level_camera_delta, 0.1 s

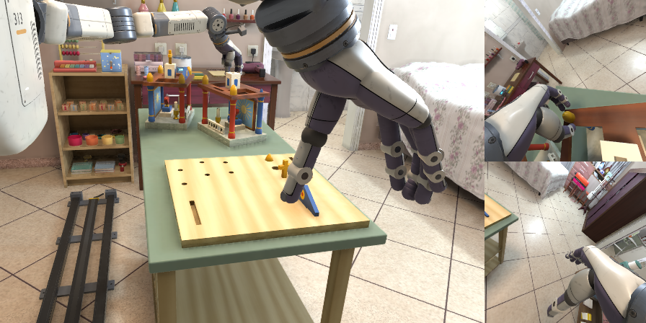R 109 152 325, 0 100 0, 97 0 26, 96, tips 15 -12 123, 21 106 124, 4 106 125, -13 107 122, -28 104 102. L -24 245 1431, 2 100 1, -50 2 -87, 35, tips 15 -22 125, 24 -72 125, 7 -72 126, -10 -41 66, -21 -39 59. Base. Camera 439, 2 38 93, 100 -5 0

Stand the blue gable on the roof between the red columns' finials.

R500500500 L500469499500500500499t500500500i500500500m500500500r500500500l500500500 B500500500
